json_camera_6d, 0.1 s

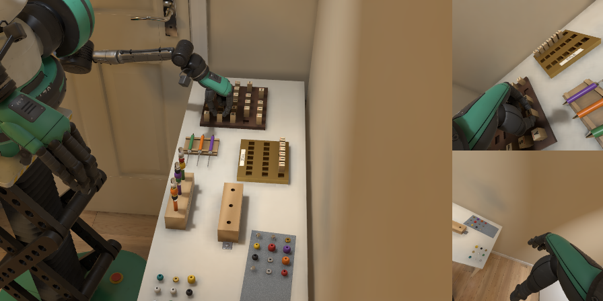R -253 25 812, 0 75 67, 95 21 -23, 96, tips 15 -12 123, 21 106 124, 4 106 125, -13 107 122, -28 104 102. L -19 -115 1625, 1 74 67, -100 -5 7, 3, tips 15 -34 124, 16 -60 125, 6 -44 72, -10 -40 63, -21 -39 57. Base. Camera 1036, 0 -75 -66
{"right": {"position": [-0.253, 0.025, 0.812], "rotation": [0.312, -0.632, 0.709, 0.950, 0.210, -0.230], "gripper": 0.096, "thumb": [0.015, -0.012, 0.123], "index": [0.021, 0.106, 0.124], "middle": [0.004, 0.106, 0.125], "ring": [-0.013, 0.107, 0.122], "little": [-0.028, 0.104, 0.102]}, "left": {"position": [-0.019, -0.115, 1.625], "rotation": [-0.089, 0.666, -0.740, -0.996, -0.054, 0.071], "gripper": 0.003, "thumb": [0.015, -0.034, 0.124], "index": [0.016, -0.060, 0.125], "middle": [0.006, -0.044, 0.072], "ring": [-0.010, -0.040, 0.063], "little": [-0.021, -0.039, 0.057]}, "base": [0.000, 0.000, 0.000]}

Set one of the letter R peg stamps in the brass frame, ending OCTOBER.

{"right": {"position": [-0.253, 0.025, 0.812], "rotation": [0.311, -0.632, 0.709, 0.950, 0.210, -0.230], "gripper": 0.096, "thumb": [0.015, -0.012, 0.123], "index": [0.021, 0.106, 0.124], "middle": [0.004, 0.106, 0.125], "ring": [-0.013, 0.107, 0.122], "little": [-0.028, 0.104, 0.102]}, "left": {"position": [-0.019, -0.124, 1.618], "rotation": [-0.089, 0.666, -0.740, -0.996, -0.054, 0.071], "gripper": 0.000, "thumb": [0.016, -0.048, 0.119], "index": [0.018, -0.048, 0.121], "middle": [0.006, -0.044, 0.069], "ring": [-0.010, -0.040, 0.061], "little": [-0.020, -0.040, 0.055]}, "base": [0.000, 0.000, 0.000]}
